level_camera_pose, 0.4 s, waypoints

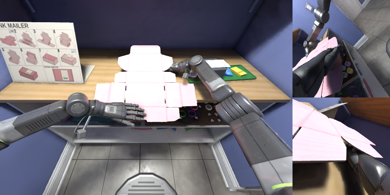R 108 442 582, -36 90 25, -80 -44 40, 28, tips 56 104 74, 26 141 100, 4 153 101, -18 145 98, -39 122 87. L -107 476 266, 18 95 25, -98 18 1, 28, tips 56 -104 74, 26 -141 100, 4 -153 102, -17 -145 97, -39 -121 88. Base. Head 0 40. Camera 1267, 0 76 66, 100 0 0
R527610395464590525420456540028t500500500i500500500m500500500r500500500l500500500 L473619316518595525402518501028t500500500i500500500m500500500r500500500l500500500 B500500500 E500500

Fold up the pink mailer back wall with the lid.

R526610396462589525420455539028i500503496l500502497 L473613316520597516404522483028t500499500i500498497r499500500l500499497
